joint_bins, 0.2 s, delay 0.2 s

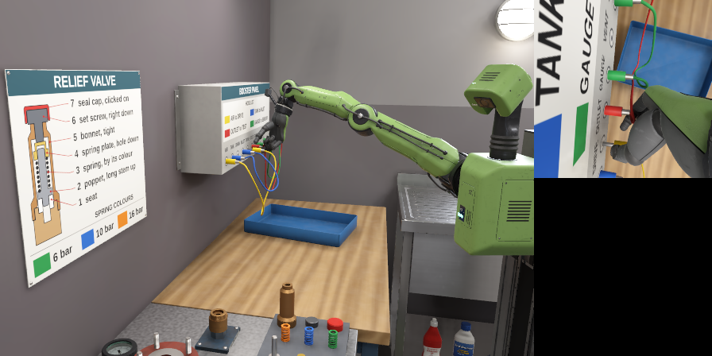R joints -55 146 18 87 -77, 657 -468 353, 68 53 -51, -27 -47 -84, 15, tips 15 26 124, 15 68 126, 6 44 74, -10 40 66. Torso joints 624. Base. Camera 686 1145 599, -4 -98 -22, -100 4 1

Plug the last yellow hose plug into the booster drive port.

130 126 130 127 125 29 128 130 128 128 126 128 128 128 128 128 128 128 128 128 128 128
